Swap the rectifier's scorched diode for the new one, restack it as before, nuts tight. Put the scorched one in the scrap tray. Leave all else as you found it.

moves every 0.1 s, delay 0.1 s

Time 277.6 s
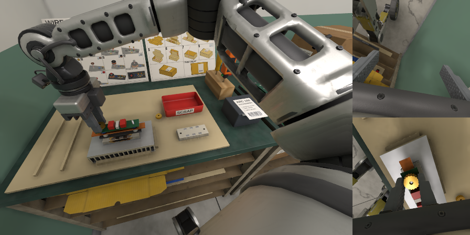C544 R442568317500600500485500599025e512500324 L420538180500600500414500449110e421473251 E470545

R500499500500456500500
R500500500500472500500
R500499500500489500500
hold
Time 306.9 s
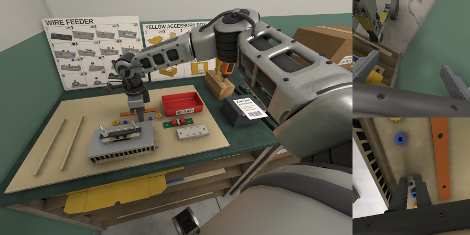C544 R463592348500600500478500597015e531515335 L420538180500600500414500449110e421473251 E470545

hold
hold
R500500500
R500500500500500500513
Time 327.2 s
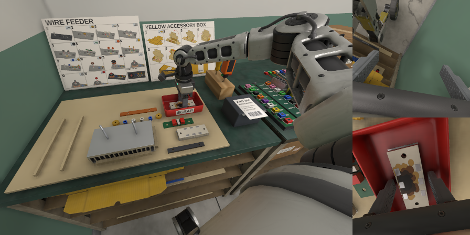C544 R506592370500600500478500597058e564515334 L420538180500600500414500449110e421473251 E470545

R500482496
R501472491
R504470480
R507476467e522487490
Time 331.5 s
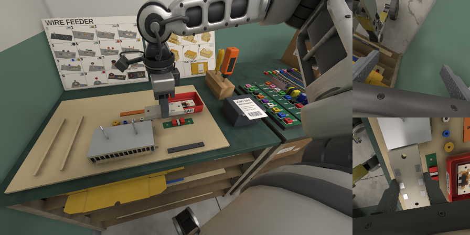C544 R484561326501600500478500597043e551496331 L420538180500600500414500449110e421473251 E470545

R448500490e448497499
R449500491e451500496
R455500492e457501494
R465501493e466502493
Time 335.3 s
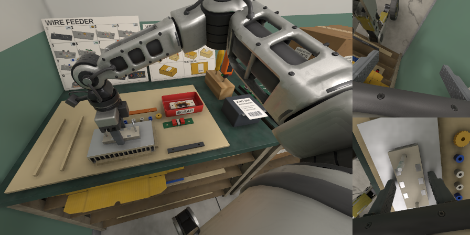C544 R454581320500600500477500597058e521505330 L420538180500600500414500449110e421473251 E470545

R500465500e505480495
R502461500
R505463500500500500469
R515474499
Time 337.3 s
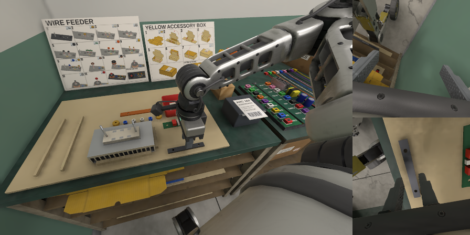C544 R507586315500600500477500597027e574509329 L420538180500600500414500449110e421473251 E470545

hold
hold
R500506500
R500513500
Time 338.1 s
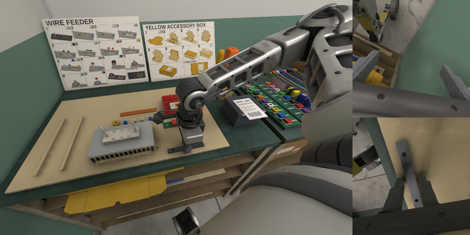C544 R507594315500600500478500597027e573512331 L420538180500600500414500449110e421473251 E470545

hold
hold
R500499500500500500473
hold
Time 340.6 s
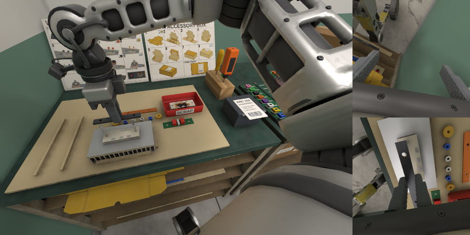C544 R455563319501600500477501597015e525496328 L420538180500600500414500449110e421473251 E470545

R496506502
R499502501
hold
hold
hold
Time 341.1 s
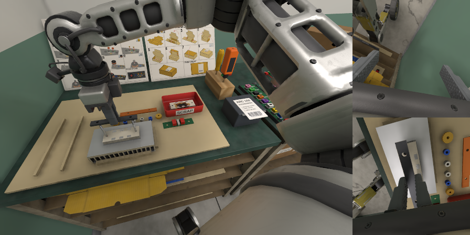C544 R453564320500600500477500597015e524497328 L420538180500600500414500449110e421473251 E470545

hold
R501502500
R501505500
R501507500
R500508500
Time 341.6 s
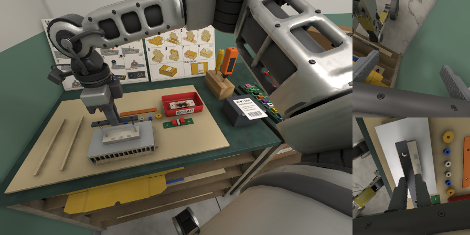C544 R454566320500600500478500597015e524497328 L420538180500600500414500449110e421473251 E470545

R500509500
R500510500
R500510500
R500510500
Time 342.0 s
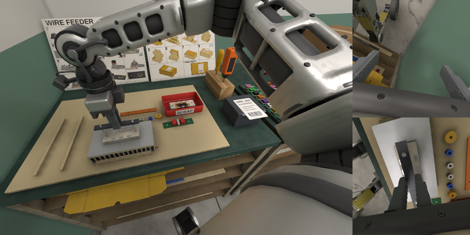C544 R454570320500600500478500597015e524499329 L420538180500600500414500449110e421473251 E470545

R500506500
hold
hold
R500503500
R500508500
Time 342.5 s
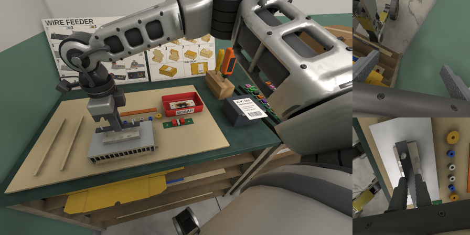C544 R454572320500600500477500597015e523501329 L420538180500600500414500449110e421473251 E470545

R500514500
R500517500
R500514500
R500509500
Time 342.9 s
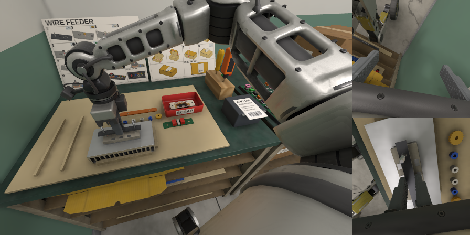C544 R454577320500600500477500597015e522503330 L420538180500600500414500449110e421473251 E470545

R500504500
R500502500500500500512
hold
hold
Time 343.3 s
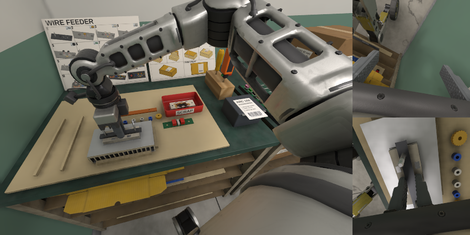C544 R454580320500600500477500597028e522504330 L420538180500600500414500449110e421473251 E470545

hold
R500499500
R500494500
R500485500
R500472500
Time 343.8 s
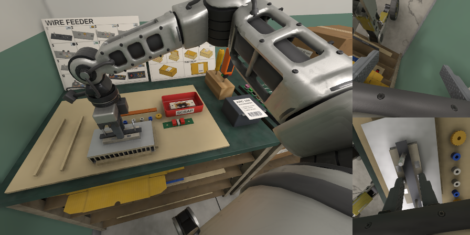C544 R454577320500600500477500597027e522503330 L420538180500600500414500449110e421473251 E470545

R500462501e506481495
R502463506e507482495
R505471514e509488498
R509484528
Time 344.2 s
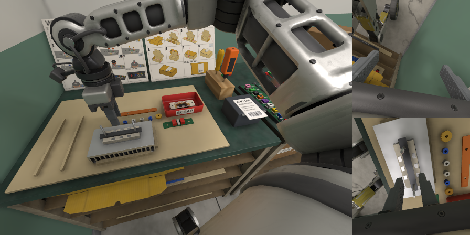C544 R454564322500600500477500597027e525497329 L420538180500600500414500449110e421473252 E470545

R513495540
R516506547
R516514547
R513528537
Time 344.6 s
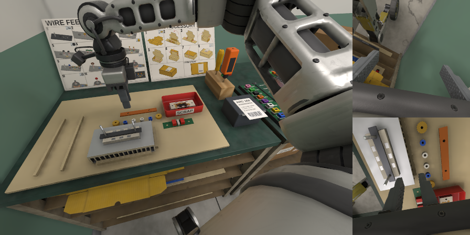C544 R460563339500600500477500597027e530499331 L420538180500600500414500449110e421473251 E470545

R508540525
R504547512
R501545504
R500534500
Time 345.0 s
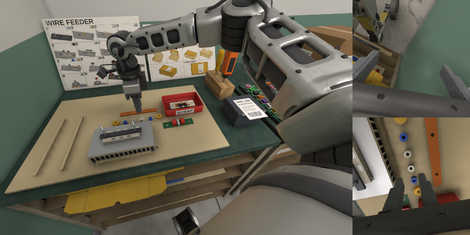C544 R463580348500600500477501597027e532508334 L420538180500600500414500449110e421473251 E470545

R499521499e497505500
R500510499e498502500
hold
hold
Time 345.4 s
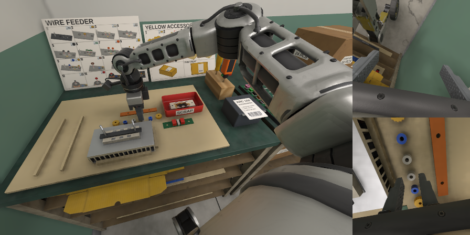C544 R463588348500600500477500597027e531512334 L420538180500600500414500449110e421473251 E470545

hold
R499506500
R499512501
R500514500
R501512500
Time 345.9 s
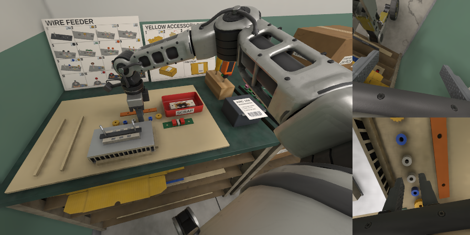C544 R463590348500600500477500597027e530514335 L420538180500600500414500449110e421473251 E470545

R500508500
R500503500
hold
R500500500500500500473
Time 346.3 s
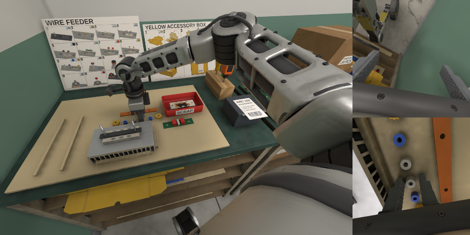C544 R463594348500600500477500597027e530515335 L420538180500600500414500449110e421473251 E470545

hold
hold
hold
R500499500
R500494500
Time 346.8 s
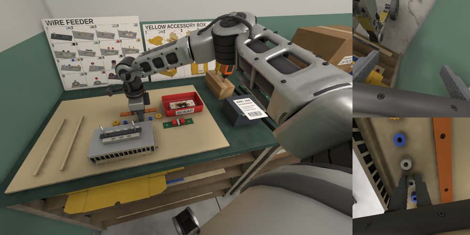C544 R463594348500600500477500597015e530515335 L420538180500600500414500449110e421473251 E470545

R500486500
R500474500
R500463500
R500454499
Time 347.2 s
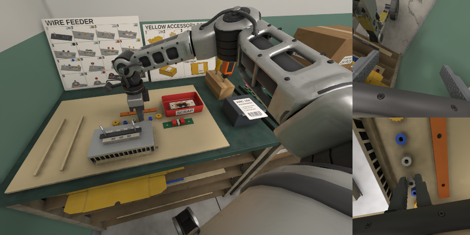C544 R463586348500600500477500597015e531510334 L420538180500600500414500449110e421473251 E470545

R500451497e505474494
R501456488
R502464477
R502478464
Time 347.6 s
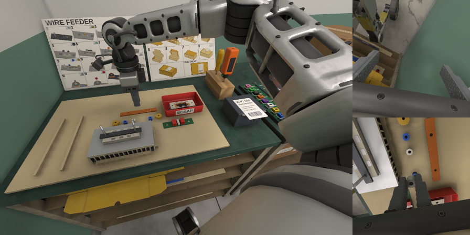C544 R463568346500600500477500597015e533502332 L420538180500600500414500449110e421473251 E470545

R502489455
R503497457
R503500465
R502505478
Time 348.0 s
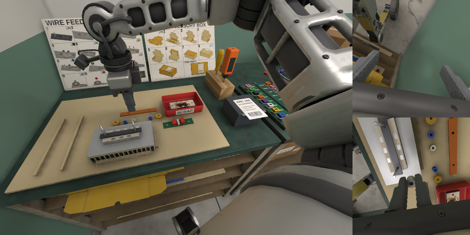C544 R464562329500600501477500597015e535497331 L420538180500600500414500449110e421473252 E470545

R500508489
R500506496
hold
hold
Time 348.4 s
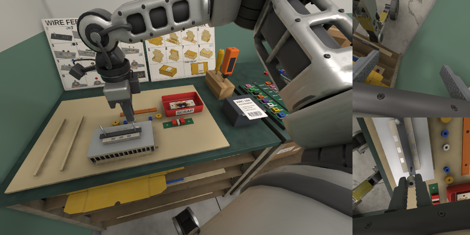C544 R465564322500600500477500597015e535497330 L420538180500600500414500449110e421473251 E470545

hold
R500503501
R500506500
R500508500
R500508500
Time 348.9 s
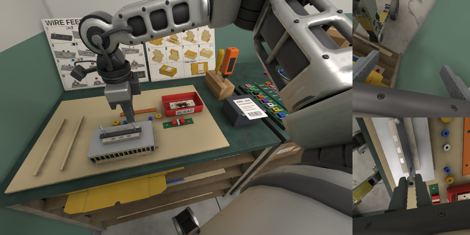C544 R465565322500600500477500597015e535498331 L420538180500600500414500449110e421473251 E470545

R500509500
R500510500
R500511500e498501500
R500510500
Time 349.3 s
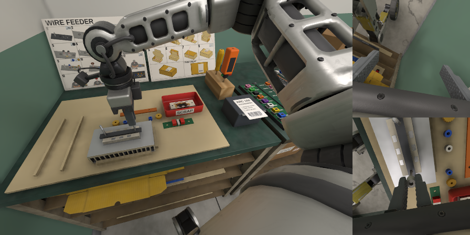C544 R465569323500600500477500597015e535499331 L420538180500600500414500449110e421473251 E470545

hold
R500504500
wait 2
R500500500
R500496500
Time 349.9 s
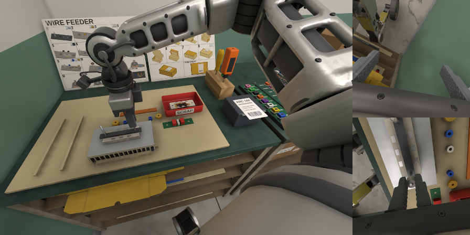C544 R465570323500600500477500597015e534499331 L420538180500600500414500449110e421473252 E470545

R500493499
R500494499
R500499500
R500503500
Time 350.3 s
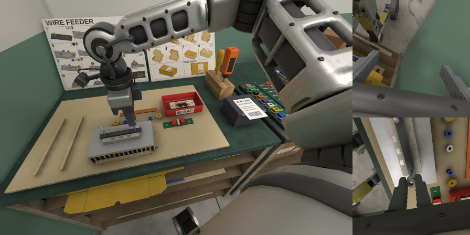C544 R465569322500600500477500597015e534498331 L420538180500600500414500449110e421473252 E470545

R500507500
R500509500
hold
R500502500
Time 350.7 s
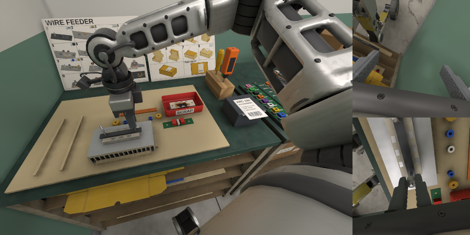C544 R465571322500600500477500597015e534499331 L420538180500600500414500449110e421473251 E470545

hold
hold
R500507500
R500514500
R500516500
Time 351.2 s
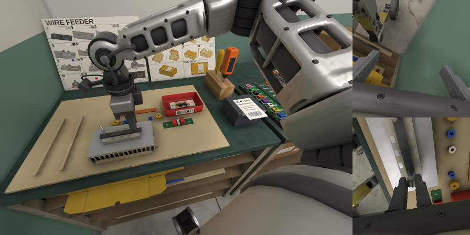C544 R465573322500600500477500597015e534500332 L420538180500600500414500449110e421473252 E470545

R500513500
R500507500
R500502500500500500513
hold
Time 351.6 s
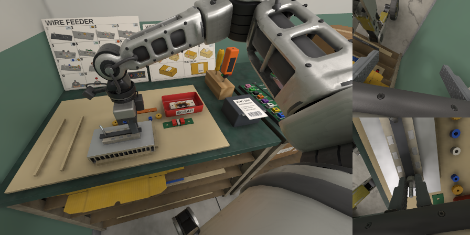C544 R465578322500600500477500597017e533502332 L420538180500600500414500449110e421473252 E470545

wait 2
R500499500
R500494500
R500486500
R500474500
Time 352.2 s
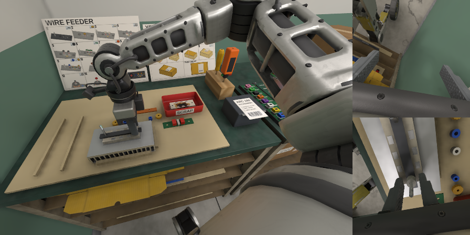C544 R465577322500600500477500597028e533502332 L420538180500600500414500449110e421473251 E470545

R500466501
R498467506
R494474514
R488486527e492496497
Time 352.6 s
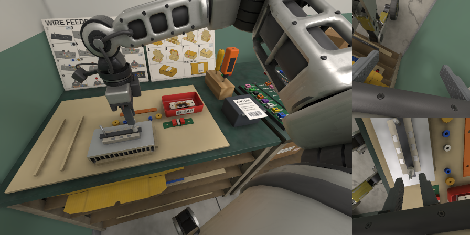C544 R464565323500600500477500597028e535497331 L420538180500600500414500449110e421473252 E470545

R484497537e486504499
R483507541
R484517540
R488531529
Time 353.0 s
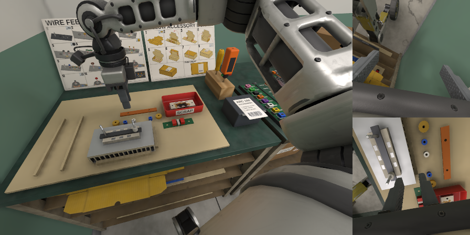C544 R458562337500600499477501597028e529499330 L420538180500600500414500449110e421473251 E470545

R493542517
R497546507501500501500
R499543502
R500532500
